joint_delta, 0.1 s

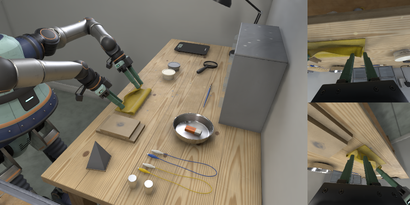R joints 111 -5 -111 95 -107 46 -109, 437 172 922, 44 42 -79, -68 73 2, 28. L joints 56 89 -58 132 59 -60 51, 444 344 924, 65 -2 -76, 0 100 -2, 28. Torso joints 283. Camera 831 -493 1461, -28 77 -57, 93 36 2

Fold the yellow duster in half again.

R534525523552516523516500 L515541520518555495475503
